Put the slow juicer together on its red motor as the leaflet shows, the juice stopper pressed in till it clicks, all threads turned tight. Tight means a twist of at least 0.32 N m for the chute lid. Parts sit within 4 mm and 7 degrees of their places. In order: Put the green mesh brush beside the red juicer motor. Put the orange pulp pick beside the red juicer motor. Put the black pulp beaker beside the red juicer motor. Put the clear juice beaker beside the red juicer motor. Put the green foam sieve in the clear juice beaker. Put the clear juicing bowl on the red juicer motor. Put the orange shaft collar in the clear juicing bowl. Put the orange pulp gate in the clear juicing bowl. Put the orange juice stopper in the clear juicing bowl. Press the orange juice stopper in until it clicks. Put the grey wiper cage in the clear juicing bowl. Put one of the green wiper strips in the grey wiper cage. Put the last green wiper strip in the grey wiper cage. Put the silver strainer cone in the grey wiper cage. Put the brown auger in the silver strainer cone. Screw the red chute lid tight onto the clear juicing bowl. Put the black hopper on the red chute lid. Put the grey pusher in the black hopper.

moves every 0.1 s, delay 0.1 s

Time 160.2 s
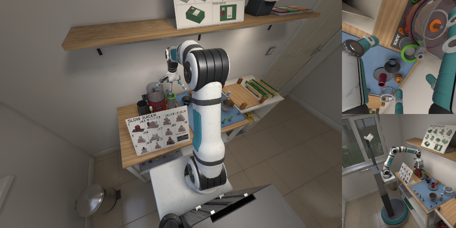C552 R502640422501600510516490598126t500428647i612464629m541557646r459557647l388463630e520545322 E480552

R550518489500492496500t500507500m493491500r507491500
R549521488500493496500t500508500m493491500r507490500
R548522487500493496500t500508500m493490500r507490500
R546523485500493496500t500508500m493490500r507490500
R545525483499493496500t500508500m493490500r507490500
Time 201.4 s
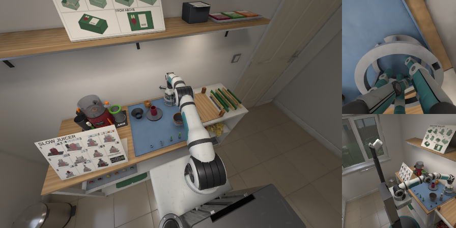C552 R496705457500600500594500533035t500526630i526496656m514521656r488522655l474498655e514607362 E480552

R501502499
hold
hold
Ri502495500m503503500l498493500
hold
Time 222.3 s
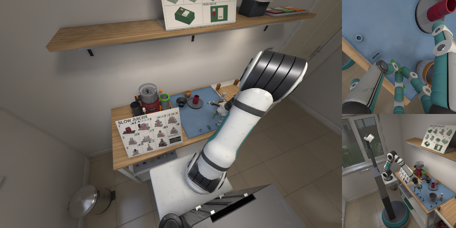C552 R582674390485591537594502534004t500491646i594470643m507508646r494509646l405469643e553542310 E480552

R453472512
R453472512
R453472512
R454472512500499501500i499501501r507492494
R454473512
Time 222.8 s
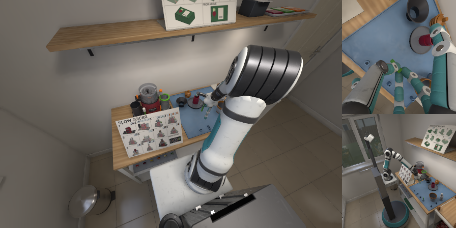C552 R557659397484592537594502535004t500491646i590471645m507508646r494509646l406469643e539536301 E480552

R453473512
R452473512
R452474512
R453475511i500499499m495493496
R453475511
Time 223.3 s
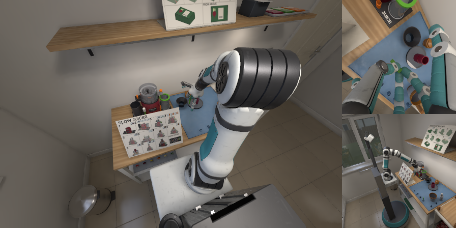C552 R531645404484592537594502535004t500491646i590471646m507508646r494509646l406469643e532533295 E480552

R452475511
R451476511500500500500
R451478511
R450480510
R450481510501500500500
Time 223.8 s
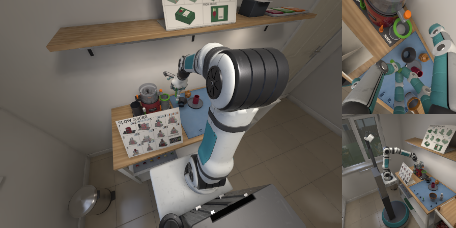C552 R504632410484592537594502535005t500491646i590470645m507509647r494509646l406469643e528534295 E480552

R449483509
R449485510
R448488509
R447492509i499501501m495494496r507491493
R447498509501500500500
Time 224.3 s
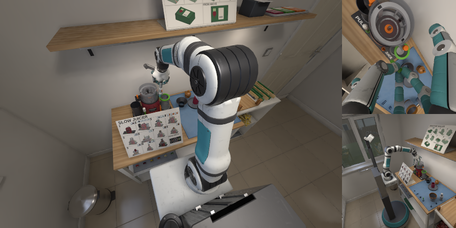C552 R475624416485592537594501535005t500491646i590470645m507508647r494509646l406469643e520536302 E480552

R447503509
R448508509
R452512508
R461515506500500500500
R473514504
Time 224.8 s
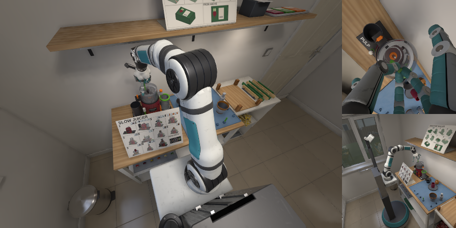C552 R446627421486592538594500535004t500491646i589471645m507509647r494509646l406469643e508543314 E480552

R487508501
hold
hold
hold
hold
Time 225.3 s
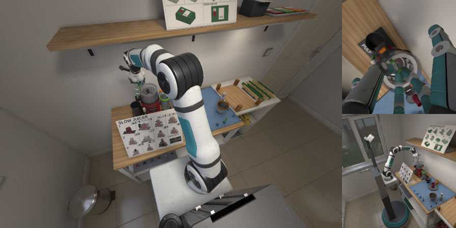C552 R439631423486592538594500535004t500491646i589471646m507509647r494509646l406469643e503547317 E480552

hold
R503499500
R504499500
hold
hold
hold
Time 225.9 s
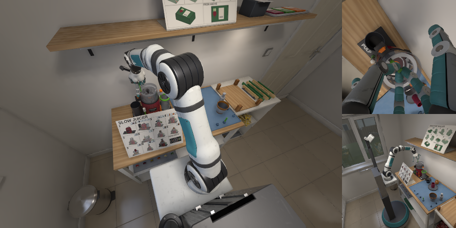C552 R439631423486592538594500535004t500491646i589471646m507509647r494509646l406469643e503546317 E480552

R500499498501503500500
R499499497502505500500t501510494m496494496r508491493
R499499497502505500500
R500499498501505500500
R501502499
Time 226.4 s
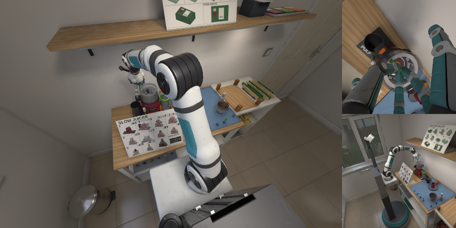C552 R439631422488591540596500528004t500491646i589471646m507508647r494509646l406469643e503546316 E480552

R501505500
R502507500
R502507499
hold
hold
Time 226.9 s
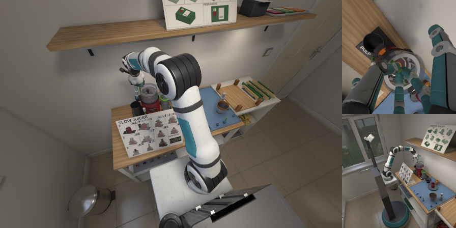C552 R438634422489591540596499527004t500491646i589471646m507508647r494509646l406469643e502547317 E480552

R501499499
hold
R502501499
R502510499
R502519500t501510494m496495497
R501520500t501510494
R501515500t501510494
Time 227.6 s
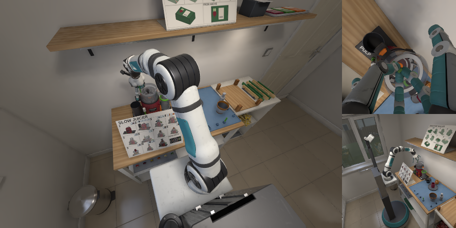C552 R438639422489591540596499527004t500491646i589471646m507508647r494509646l406469643e501548318 E480552

R502508499t501510494
R502502499t501510494
Rt501510494
Rt501510494
Rt501508496m496496498r506493495l496499497
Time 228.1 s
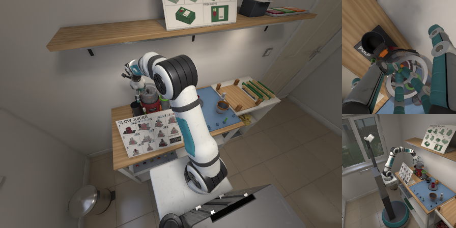C552 R438644422489591540596499527005t500491646i589471646m507509647r495509646l406469643e500549319 E480552

Rt500503498m499499499r502497498l499500499
Rt500499500m500501500r500501500l499500500
hold
Rt500499500m501501500r500501500
hold
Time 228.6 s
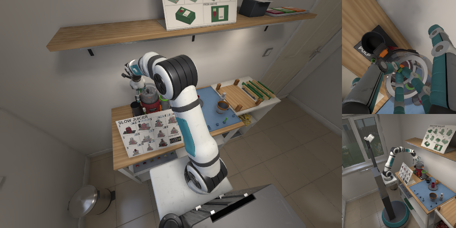C552 R438644422489591540596499527008t500489647i589471646m508510648r494511647l406470644e500549319 E480552

Rt500497499i504499498m501502499r499501499l496499498
Rl497499498
Rt500498500i506498497l496498497
Ri512496493r499500500l491497493
Rt500499501i513496492r499500501l491497494
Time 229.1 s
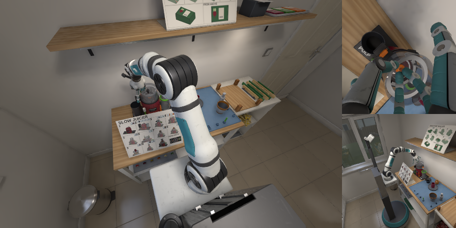C552 R438644422489591540596499527012t500487646i593470643m509512646r493512646l404469642e500549319 E480552

R502494499i513496491l486496489
R502490499i511496491m499500500l490497492
R501492499i508497493l494498495
R501497499i506498495l495498495
hold
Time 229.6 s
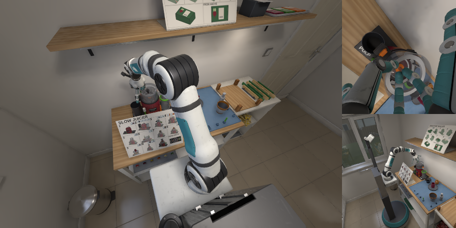C552 R438641422489591541596500527013t500486647i610464631m509512647r492512647l390465632e501548319 E480552

hold
R515494496499500500500t500496500m502502500r498503500l496499496
R529489492498500500500t500495500m503503500r497504500l498499498
R543487489497500500500
R550490486496500500500r498502500l497499497
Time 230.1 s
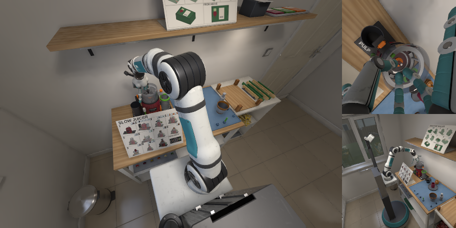C552 R446639420489592539596500527019t500482647i613463629m510514646r490514647l390464632e504546316 E480552

R553493486496500500500
R553495486496500500500m500501500
R554496486496500500500
R554497486497499500500
R554499487497499500500
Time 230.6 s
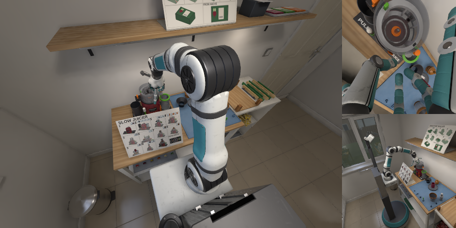C552 R474636412488594532596502527022t500481647i613463629m511515646r489515647l390464632e517538306 E480552

R554501487497500500500
R554504488
R553506488498500500500l497499497
R553508488
R553510489
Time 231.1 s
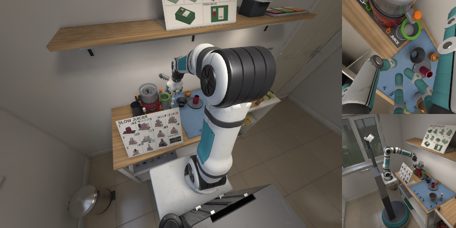C552 R503638406487595528596504528022t500481647i613463629m511515646r489515647l390464631e526534298 E480552

R553513489500499499500l497499497
R552515490
R551517490
R551518490501500500500
R551519491
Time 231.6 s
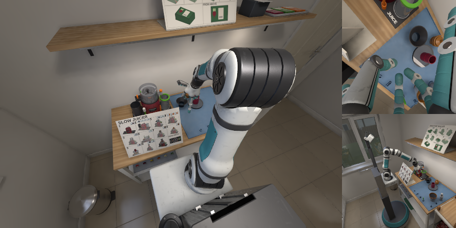C552 R531646400487595528596504529022t500481647i613463629m511515646r489515647l389464631e531534296 E480552

R550520491501499499500
R550520492502499499500
R549521491
R549522491502500499500
R549522492502500499500
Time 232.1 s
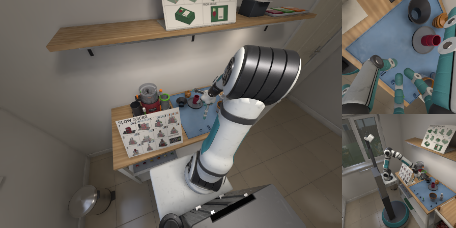C552 R558658396487594531595504530022t500481647i613463629m511515646r489515647l389464630e538535301 E480552

R549522492502500499500
R549522492502499499500
R549522492502499499500
R548523492502500500500
R548523492502500500500
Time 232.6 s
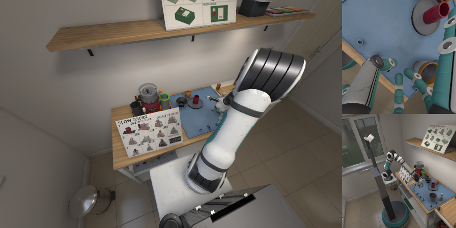C552 R584670392487593534595502532022t500481647i613463629m511515646r489515647l389464630e551540309 E480552

R547524492502500499500
R547524492502500499500
R546524493502500499500
R538523495502500499500
R528520497
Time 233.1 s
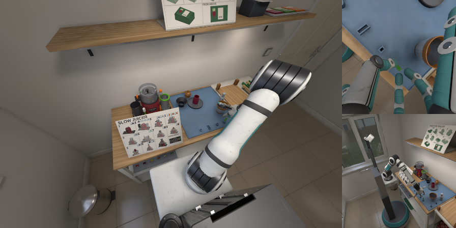C552 R610684389486592538595501532022t500481647i613463629m511515646r489515647l389464630e568550316 E480552

R514511499
R503503499
hold
hold
hold
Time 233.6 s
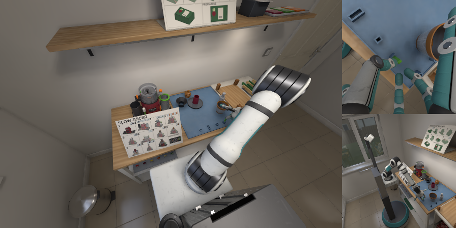C552 R615688388487591538595500532022t500481647i613463629m511515646r489515647l389464630e574555318 E480552

hold
hold
R497499499
hold
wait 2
R499506503501499500500
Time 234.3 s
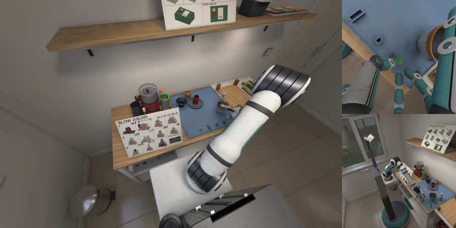C552 R615688388487591538595500532022t500481647i613463629m511515646r489515647l389464630e573555318 E480552

R498512507
R497514507500499500500
R497511505
R498506502
R499501500
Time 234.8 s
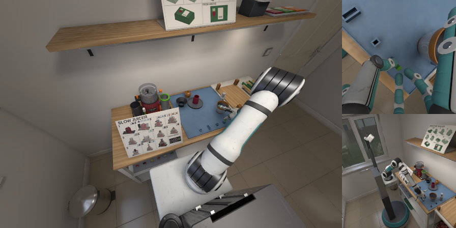C552 R614694391486591538594500534022t500481647i613463629m511515646r489515647l389464630e575559321 E480552

hold
hold
Rt500503500m498497500r502497500l499500499
Rt500505500m497496500r503496500
Rt500505500r503496500
Rt500505500m497496500r503496500l498499498
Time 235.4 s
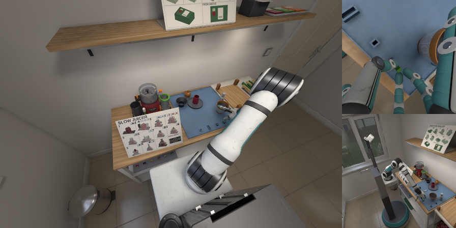C552 R614695391486591539594500534016t500484647i613463629m509513647r491513647l389464631e576559321 E480552

Rt500505500m497496500r503496500
Rt500505500m497496500r503495500
Rt500505500m497495500r504495500
Rt500500499r501499499
Rt500505497m497496497r503496497
